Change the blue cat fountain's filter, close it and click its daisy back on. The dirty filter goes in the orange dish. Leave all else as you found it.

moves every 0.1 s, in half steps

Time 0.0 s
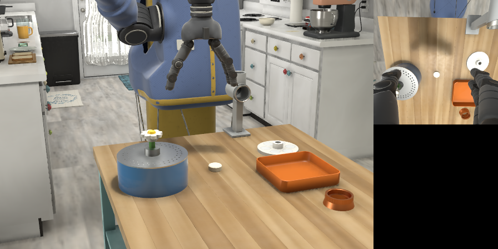C518 R510577585500600500596500526152t500408677i515590678m485590678e409464623

R500498502t500501500i500499500m500499500
R495498497t500509500i500491500m500491500
R488498484t500512500i500488500m500488500
R473498465t500511499i500489499m500489499
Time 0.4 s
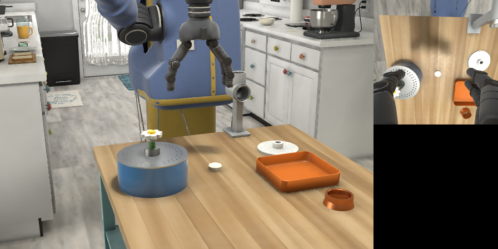C518 R508578582500600500596500527138t500419677i515579679m485579679e408465623

R456498445t500508499i500490499m500490499
R446496431t500506500i500489500m500489500e474510502
R443496427t500506500i500488500m500488500e480508501
R443496425t500506500i500488500m500488500e482512499
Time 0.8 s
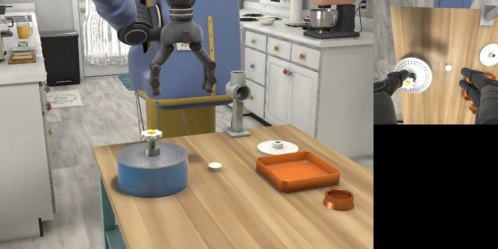C518 R495577567501600501596499527115t500428677i515565678m485565678e403467623

R441500423t500507500i500488500m500488500e483514496
R439506424t500508500i500488500m500488500e487516492
R441514425t500509500i500488500m500488500e490520487
R449528434496500503500t500509500i500489500m500489500e494526483
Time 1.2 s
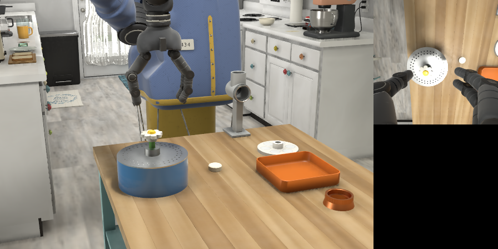C518 R482580550501600501596499527091t500437677i515551678m485551678e400470622

R458542447t500509500i500495500m500495500e495530480
R473544465t500510500i500496500m500496500e497528480
R488538486t500510500
R500522498t500499500i500499500m500499500
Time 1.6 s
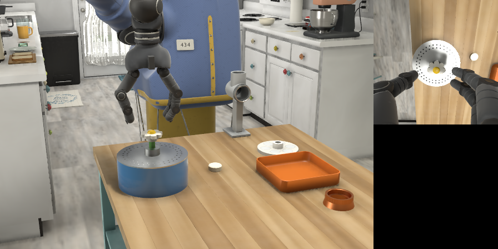C518 R476589543500600500596500527074t500449677i515546678m485546678e399475619

Rt500507499i500492499m500492499
Rt500504500i500499500m500499500
R501496504t500505500
hold
hold
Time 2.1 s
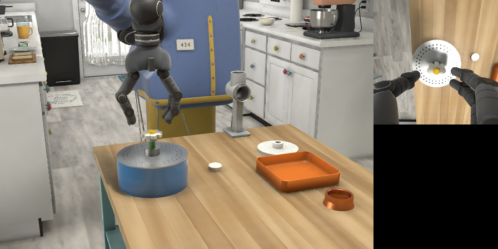C518 R476590544500600500596500527069t500453677i515544678m485544678e398476618

Ri500501500m500501500
R505494505
hold
hold
hold
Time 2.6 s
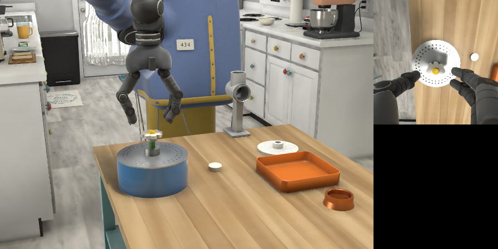C518 R477590544500600500596500527069t500453677i515545678m485545678e398475618

R500510502t500505500i500495500m500495500
R500522500
R500536500t500505500i500495500m500495500e491538479
R500540500t500505500i500495500m500495500e484552474
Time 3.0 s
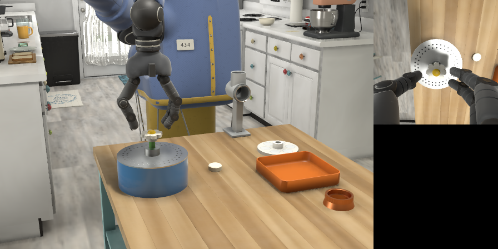C518 R477594544500600500596500527060t500458677i515540678m485540678e398479616

R500536502t500505500i500495500m500495500
R500522502t500505500i500495500m500495500
R503508504t500505500i500495500m500495500
Rt500505500i500499500m500495500
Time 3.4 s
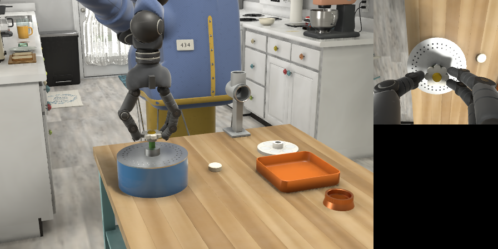C518 R477600543500600500596500527049t500464677i515535678m485535678e396484614

Rt500501500i500501500m500501500
Rt500511497i500492498m500492498
Rt500523492i500482495m500483495
Rt500531488i500475493m500475493
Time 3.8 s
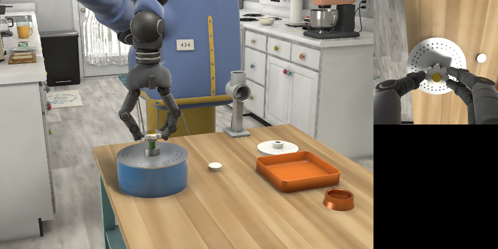C518 R477601543500600500596500527046t500466676i515534678m485534678e396484614

Rm500476493
R501494504500500500500t500530489i500476493m500476493
R500492502m500476493
R502488502
R503486504
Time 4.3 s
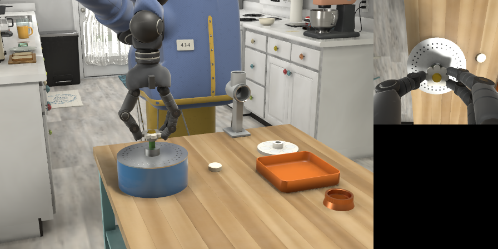C518 R476600543500600500596500526044t500467676i515533677m485533678e396484614

R501486504
R500484502
R502476502
R503472504
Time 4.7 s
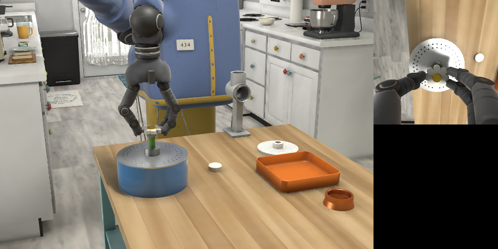C518 R477597543500600500596500527044t500467676i515533677m485533678e396483615

R501474504
R501480504
R502488502
hold
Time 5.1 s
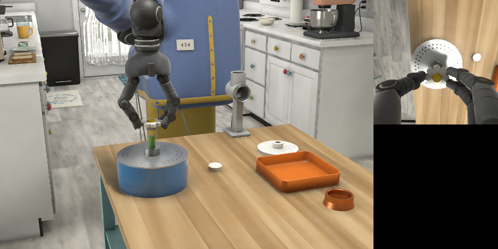C518 R476593543500600500596500526044t500467676i515533677m485533678e396481616

hold
hold
R503496520
R504496542
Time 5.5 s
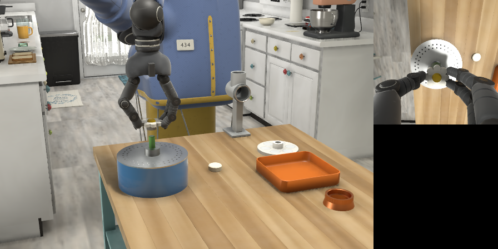C518 R477593545500600500596500526044t500467676i515533677m485533678e395481616

R508496570e472498514
R508496590e466496519
R510498604e464500519
R511504608e464504517
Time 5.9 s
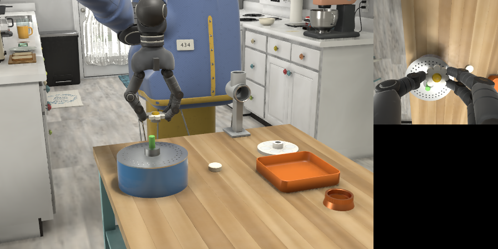C518 R479593562500600499596500526044t500467676i515533677m485533678e388480620

R512516603e469508510
R509532598e474514504
R509554580e483528490
R506576558e491542479
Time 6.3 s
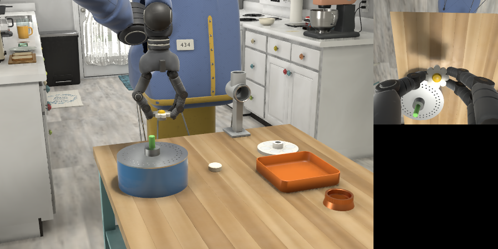C518 R481598580500600499596501526044t500467676i515533677m485533678e384482622

R504592530e500550470
R502600514e503554465
R503594506e499564464
R501578504e489580465
